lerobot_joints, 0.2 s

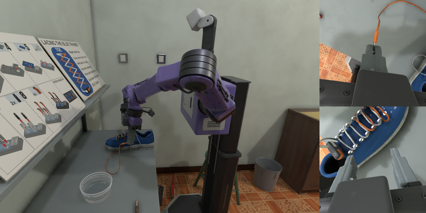R joints 91 65 80 112 -49 -67 1, 470 -159 126, 2 55 -83, 82 -48 -30, 60. L joints 141 42 42 126 -54 -75 105, 431 178 178, 16 7 -99, 30 -95 -2, 2. Torso joints 739. Base. Camera 379 862 567, -11 -94 -31, -99 10 2
{"right_j1.pos": 91.4, "right_j2.pos": 65.0, "right_j3.pos": 79.5, "right_j4.pos": 112.1, "right_j5.pos": -49.4, "right_j6.pos": -66.9, "right_j7.pos": 1.2, "right_grip.pos": 64, "left_j1.pos": 140.8, "left_j2.pos": 41.5, "left_j3.pos": 42.2, "left_j4.pos": 125.7, "left_j5.pos": -53.5, "left_j6.pos": -75.0, "left_j7.pos": 105.3, "left_grip.pos": 2, "t1.pos": 738.8, "forward.pos": 0.0, "left.pos": 0.0, "turn_left.pos": 0.0}

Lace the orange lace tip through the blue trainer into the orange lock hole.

{"right_j1.pos": 86.3, "right_j2.pos": 65.5, "right_j3.pos": 82.4, "right_j4.pos": 111.2, "right_j5.pos": -49.0, "right_j6.pos": -65.1, "right_j7.pos": -22.8, "right_grip.pos": 64, "left_j1.pos": 139.0, "left_j2.pos": 38.1, "left_j3.pos": 39.1, "left_j4.pos": 128.7, "left_j5.pos": -52.0, "left_j6.pos": -68.2, "left_j7.pos": 123.1, "left_grip.pos": 0, "t1.pos": 738.1, "forward.pos": 0.0, "left.pos": 0.0, "turn_left.pos": 0.0}
